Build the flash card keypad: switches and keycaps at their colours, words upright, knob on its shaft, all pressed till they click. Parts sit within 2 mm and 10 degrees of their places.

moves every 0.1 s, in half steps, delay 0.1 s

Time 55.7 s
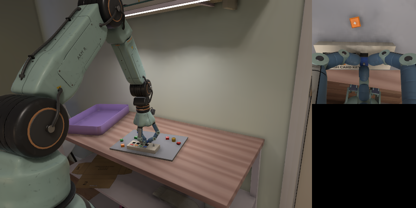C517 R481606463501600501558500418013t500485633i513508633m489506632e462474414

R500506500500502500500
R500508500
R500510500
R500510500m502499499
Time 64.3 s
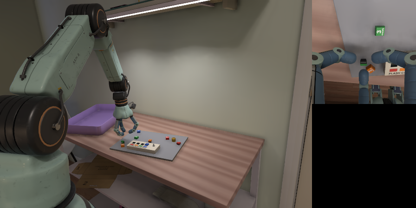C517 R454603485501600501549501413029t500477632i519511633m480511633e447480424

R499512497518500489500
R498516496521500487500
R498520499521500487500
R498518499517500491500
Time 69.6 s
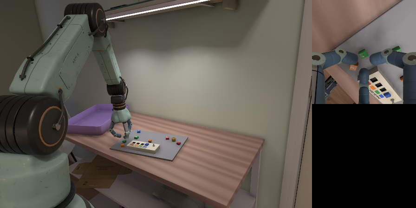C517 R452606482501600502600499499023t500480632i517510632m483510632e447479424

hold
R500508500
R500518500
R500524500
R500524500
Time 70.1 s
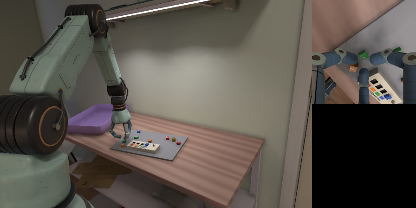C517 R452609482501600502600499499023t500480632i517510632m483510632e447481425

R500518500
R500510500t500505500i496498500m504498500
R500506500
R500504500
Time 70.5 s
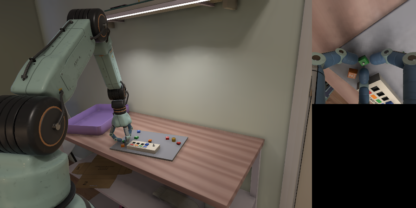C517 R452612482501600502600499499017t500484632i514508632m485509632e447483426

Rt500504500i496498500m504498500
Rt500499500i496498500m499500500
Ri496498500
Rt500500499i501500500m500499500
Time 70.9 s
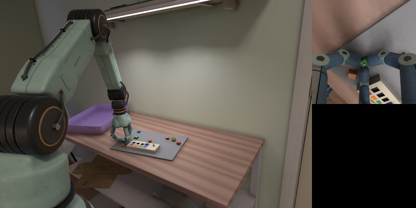C517 R452612482501600502600499499013t500485633i511507632m486508633e447483426

R500500500t500503499i498499498m504498498
R502494497500494500500
R507488495500484500500
R519476488498464499500m503497498
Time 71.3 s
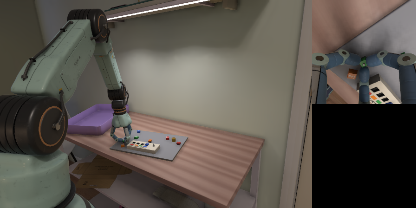C517 R452612481501600502600499503013t500485633i511506632m486509633e447482425

R530468480497442501500
R540474474499424502500t500503498m504496498
R544486472499414502500i497498498m504496497
R546494468498410499500m505496497
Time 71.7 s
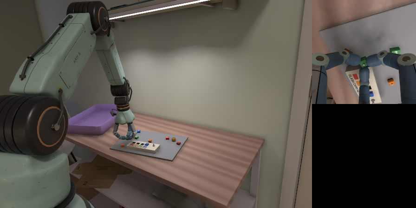C517 R459606477501600502588498547013t500485633i511506632m486509633e451477421

R546496468498410499500
R543500469497412501500t500504497
R545500470497412501500
R541500473500418500500
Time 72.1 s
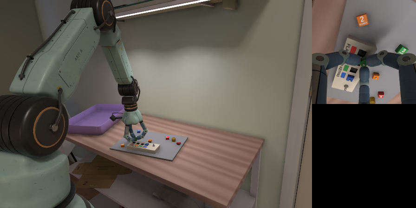C517 R469606470501600501540499592013t500485633i511506632m486509633e457475417

R535500479500430500500
R523500483498454499500
R512500491498476499500
Rt500503498i498499499m504496497
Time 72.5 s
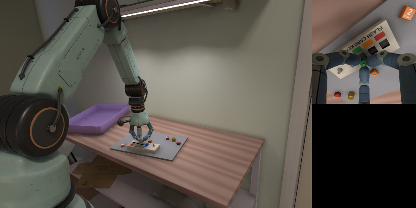C517 R476606465501600501497499600013t500485633i511506632m486509633e459474415

Rm503496497
hold
hold
R498502499i498500500
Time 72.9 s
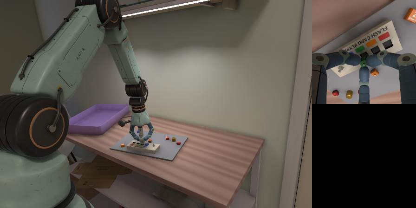C517 R476606465501600501495499600013t500485633i511506632m486508633e459474415

R498506499500498500500
R497510501
R497510501500498500500
R497508501
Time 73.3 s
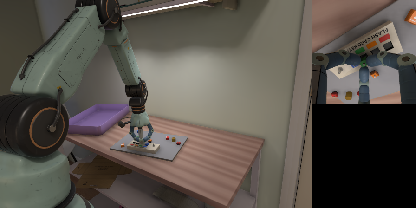C517 R475607465501600501494499600013t500485633i510507632m486508633e459475416

R500510500
hold
R500504500
hold
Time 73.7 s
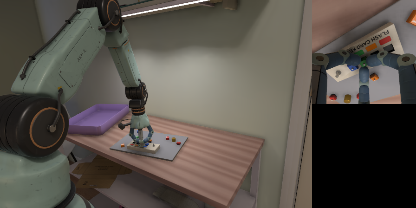C517 R475609465501600501493499600013t500485632i511507633m486508633e460476417

hold
R500504500i498498498m505497497
R500506500m505498497
R500508500
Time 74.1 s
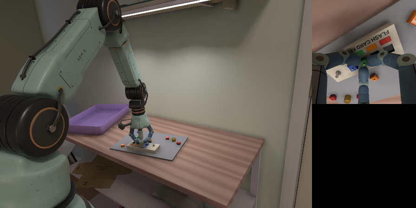C517 R475609465501600501493499600013t500485633i511507632m486507632e460476417

R500510500
Rt500504498m505497497
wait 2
R498502499
R498498499t500503498m504498498
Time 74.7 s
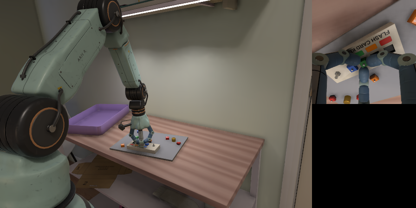C517 R475609465502600501493499600013t500485632i511507632m486508632e460477417

R498498499t500501499i499499499m502499499
R500496500t500499500i501500500m499500500
R500492500t500496500i503502500m497502500
R504488500500498500500t500494500i505503500m496502500
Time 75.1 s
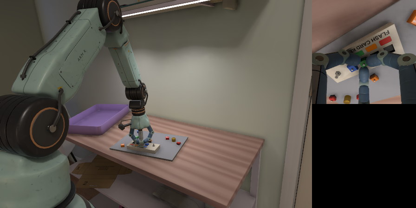C517 R475609465501600501493499600015t500484632i511507632m485508632e460476417

R518484505500490500500i506503500m497502500
R535482511500478500500i505503501
R564488518500462500500
R587496524500448500500
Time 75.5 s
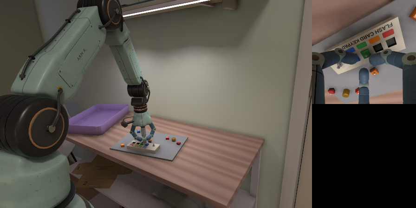C517 R481605467501600501481499598024t500479632i517510632m482510632e463476416

R602500530500438500500
R604500531500436500500
R595502526500442500500
R581502523500450500500
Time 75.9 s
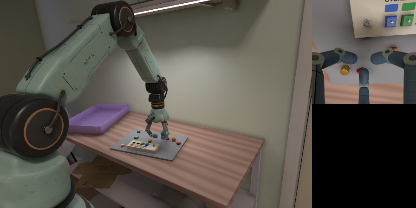C517 R505605474501600501436500577025t500479632i518511632m482510632e473485417

R551500515501468498500
R526500508501484498500
R510500503
R503500499500498500500
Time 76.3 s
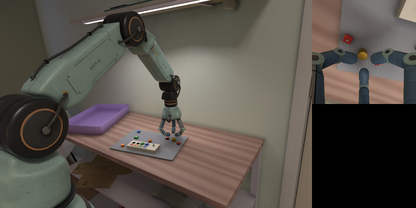C517 R513605476501600502425500566025t500479632i518511632m482510632e476489418

hold
R500500500
R500502500
R497510501
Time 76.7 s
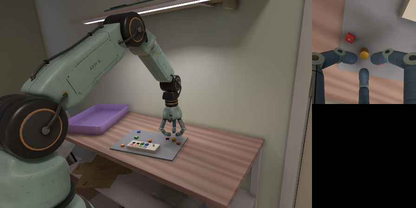C517 R513605476501600502425500566025t500479632i518511632m482510632e476489418

R497518501
R500522500
R500522500
R500518500
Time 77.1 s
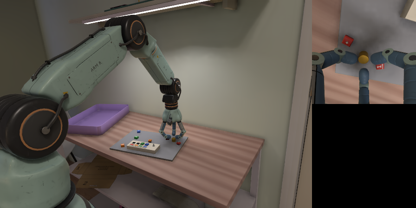C517 R512610476501600501425500566025t500479632i518511632m482510632e477492419

R500512500t500506500i496497500m504498500
R500506500
R500504500i496497500m504498500
Rt500504500i496497500m504498500
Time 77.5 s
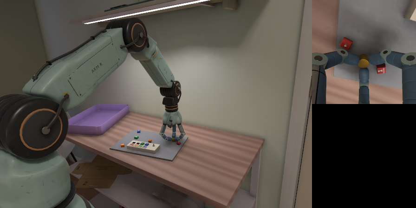C517 R512612476501600501425500566016t500484632i514508633m486508633e477493419

Rt500499500i496498500m500499500
Rt500500499i498499498m502499498
Rt500502497i495498496m505497496
R498500499t500505497i494497495m507496495
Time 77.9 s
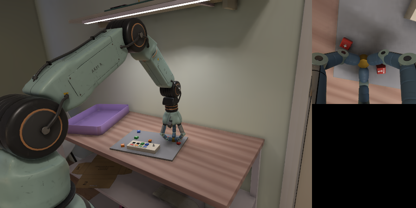C517 R512612476501600501425500566014t500484632i513507632m486508632e477493419

R491492495t500503498i496498497m505497497
R478482485t500503499
R451470465
R425458446
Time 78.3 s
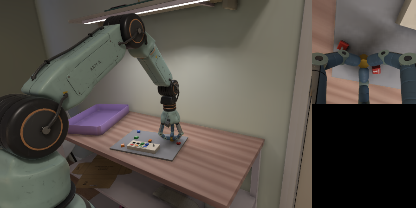C517 R507608472501600502425500566014t500485632i513507632m487507632e474486417

R413462439t500503498i495497497m506497497
R415474438t500504497i494497496m506497496
R441488458m507496496
R469496478
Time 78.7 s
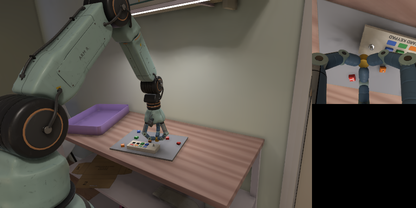C517 R490602460502600502425500566014t500485631i513507632m487507632e466472411

R488500493t500504498i493496496
R497500498
hold
hold
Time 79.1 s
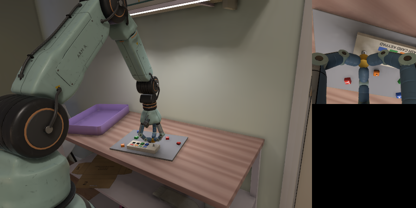C517 R489602459501600502425500566014t500485632i513507632m487507632e465472410

R500502500
R500506500
R500508500
R500510500
R500510500
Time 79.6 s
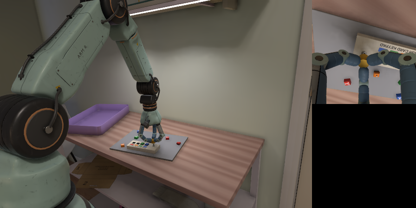C517 R489603459501600502425500566014t500485632i513507632m487507632e465473411

R500510500
R500510500
R500510500
R500510500
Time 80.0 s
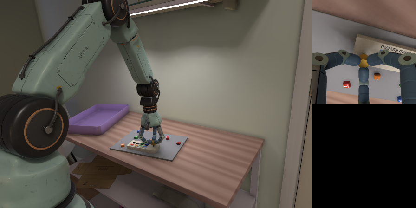C517 R489606459501600501425500566014t500485632i513507632m487507632e466474412

hold
R500502500
hold
hold
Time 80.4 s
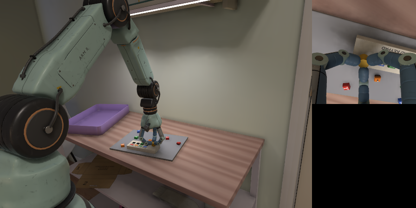C517 R489607459501600502425500566014t500485632i513507632m487507632e466475412

R500502500t500502499i497498498m504498498
Rt500500499i499500500m501500500
Rt500498500i502501500m498501500
R500498500t500496500i503502500m497502500
